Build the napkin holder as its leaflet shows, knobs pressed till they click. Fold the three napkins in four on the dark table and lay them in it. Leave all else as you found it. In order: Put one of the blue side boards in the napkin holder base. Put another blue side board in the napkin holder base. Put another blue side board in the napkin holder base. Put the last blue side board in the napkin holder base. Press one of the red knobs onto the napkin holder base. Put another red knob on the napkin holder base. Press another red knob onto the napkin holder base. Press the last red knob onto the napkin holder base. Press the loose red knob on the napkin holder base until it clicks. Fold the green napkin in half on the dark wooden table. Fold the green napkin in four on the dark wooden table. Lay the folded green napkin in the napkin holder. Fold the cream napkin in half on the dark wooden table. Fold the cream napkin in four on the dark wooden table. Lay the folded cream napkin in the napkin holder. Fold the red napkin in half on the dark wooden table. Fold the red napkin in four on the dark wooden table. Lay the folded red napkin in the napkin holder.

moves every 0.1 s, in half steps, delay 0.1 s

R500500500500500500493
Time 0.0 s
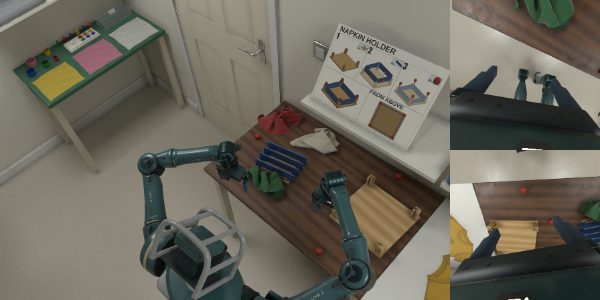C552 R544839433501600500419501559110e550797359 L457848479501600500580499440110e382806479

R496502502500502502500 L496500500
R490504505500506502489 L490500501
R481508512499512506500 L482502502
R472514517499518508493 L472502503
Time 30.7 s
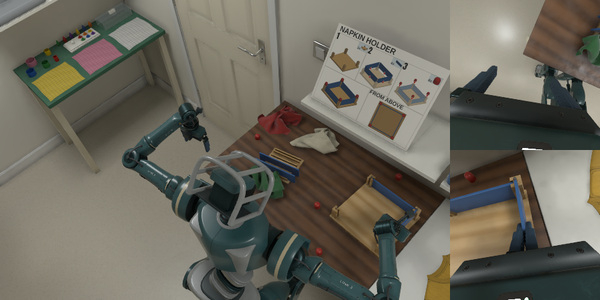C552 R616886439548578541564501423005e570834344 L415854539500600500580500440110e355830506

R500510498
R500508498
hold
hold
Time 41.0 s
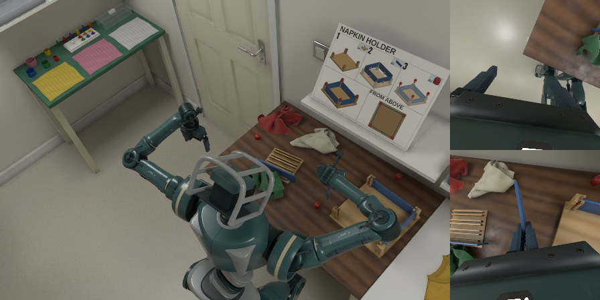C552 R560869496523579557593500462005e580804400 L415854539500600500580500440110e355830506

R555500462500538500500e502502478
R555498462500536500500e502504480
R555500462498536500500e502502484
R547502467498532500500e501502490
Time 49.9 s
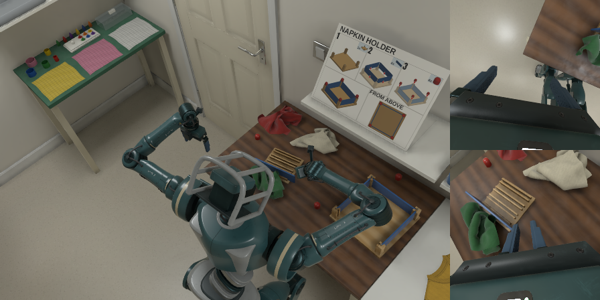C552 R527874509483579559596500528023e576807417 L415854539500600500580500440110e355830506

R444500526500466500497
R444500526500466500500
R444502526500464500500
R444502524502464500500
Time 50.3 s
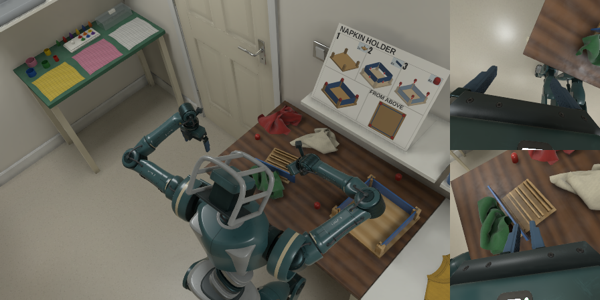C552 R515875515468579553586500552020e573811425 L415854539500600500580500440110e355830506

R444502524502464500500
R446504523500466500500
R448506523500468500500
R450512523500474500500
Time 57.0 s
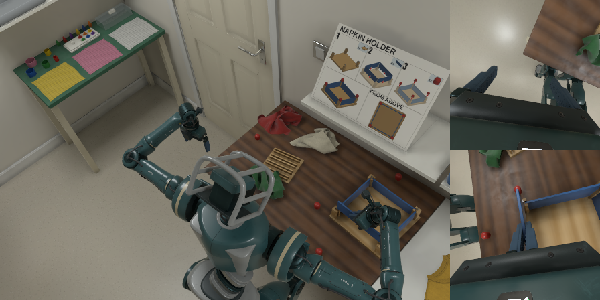C552 R569870447460579547577500564005e572831347 L415854539500600500580500440110e355830507

R500512498
R500512500
R500512500
R500512500
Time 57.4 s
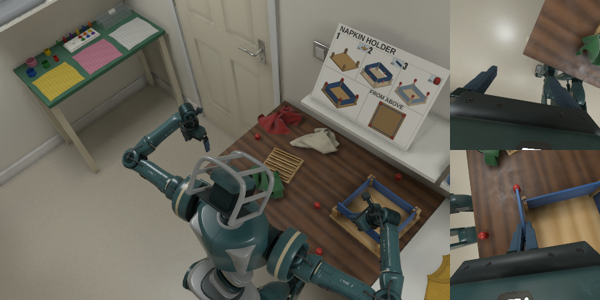C552 R569873447461578548577500563005e572831347 L415854539500600500580500440110e355830507

R500510500
R500510500
R500510500
hold
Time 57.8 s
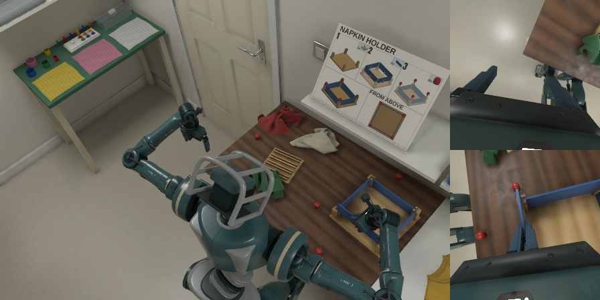C552 R569876447461579548577500563005e572832347 L415854539500600500580500440110e355830507

R500502500
hold
hold
R500504500
R500506500
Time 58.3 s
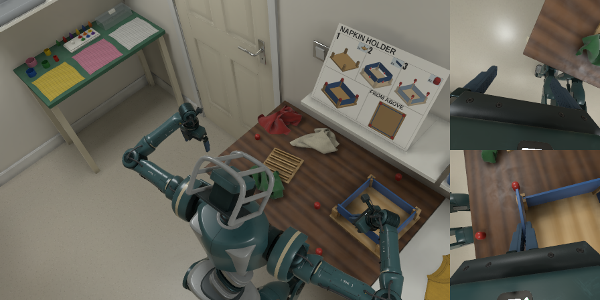C552 R569876447461578548577500563005e572832347 L415854539500600500580500440110e355830507

R500510500
R500516500
R500520500
R500522500
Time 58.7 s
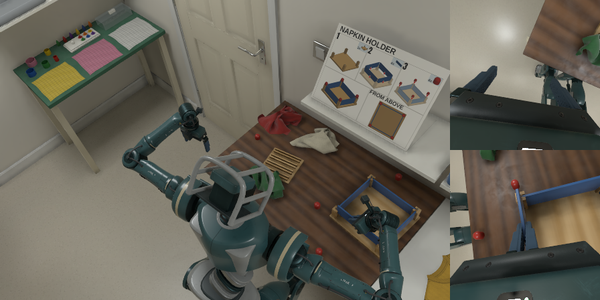C552 R569879447461578548577500564005e572832347 L415854539500600500580500440110e355830507

R500522500
R500522500
R500522500
R500522498
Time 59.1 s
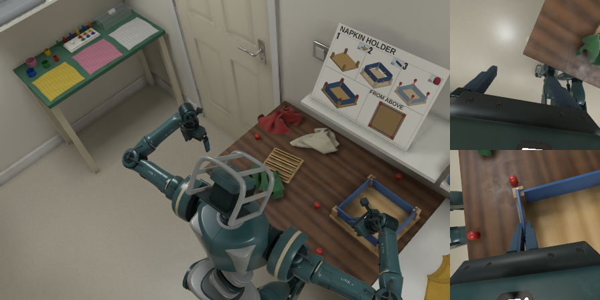C552 R569884447461578548577500563005e572832347 L415854539500600500580500440110e355830507

R500520500
R500516500
R500510500
R500506500
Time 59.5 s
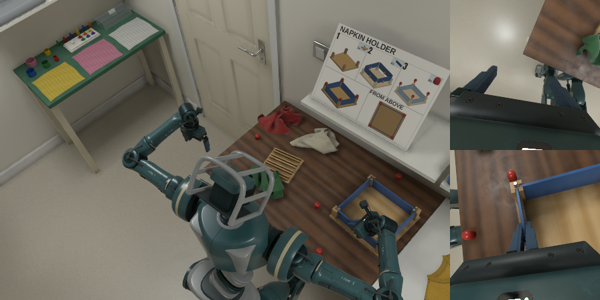C552 R569888447461578548577500563005e573832348 L415854539500600500580500440110e355830507

hold
R500502500498498500500
hold
hold
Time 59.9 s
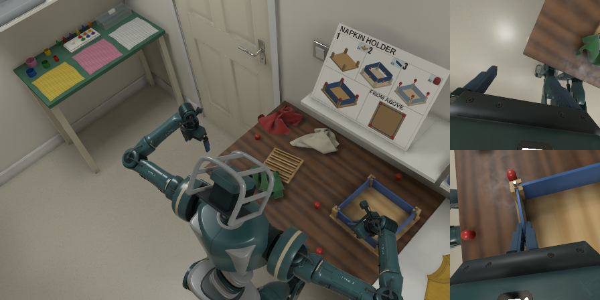C552 R569888447460578548577500564005e573832348 L415854539500600500580500440110e355830507

R500502498500500500521
hold
R500500500
hold
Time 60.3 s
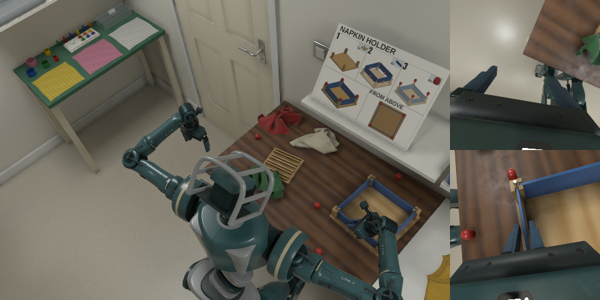C552 R569889447460578548577500564023e573832348 L415854539500600500580500440110e355830507

hold
hold
R500492500
R500484500
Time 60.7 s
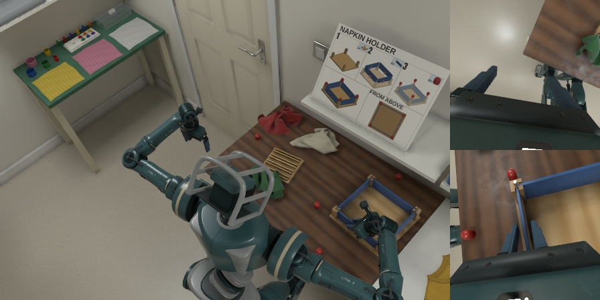C552 R569889447460578548577500564026e573832348 L415854539500600500580500440110e355830507

R500474500
R500464502
R498456500500498500500
R494454499500496500504
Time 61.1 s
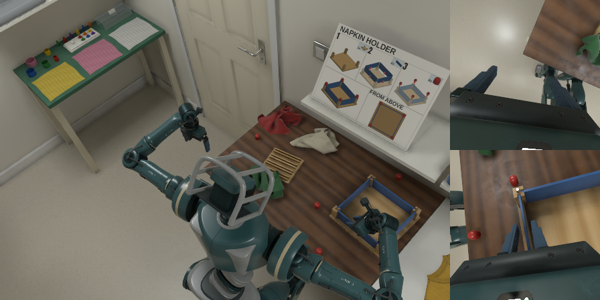C552 R569882447460578548577500564026e572832348 L415854539500600500580500440110e355830507

R487464493498490498500
R483474490498482496500
R474486484500474496500
R466494479500470496504
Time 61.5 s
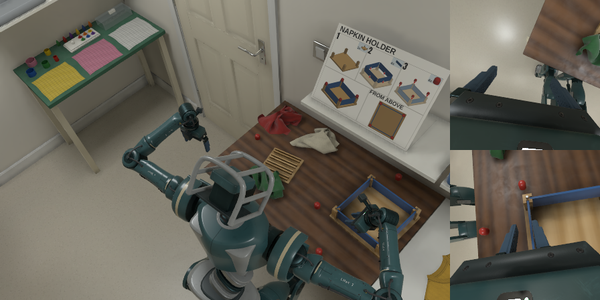C552 R566875445457580543570499571030e572831348 L415854539500600500580500440110e355830507

R463500476497466494500
R463502474497466494500
R463504476497466494500
R463504476497464494505
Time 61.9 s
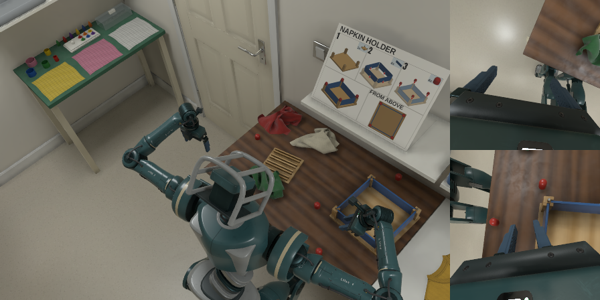C552 R558875440452582531551498586034e573831348 L415854539500600500580500440110e355830507

R463502476497464494500
R463502474497466494500
R463502474497466494500
R465504475495464494504
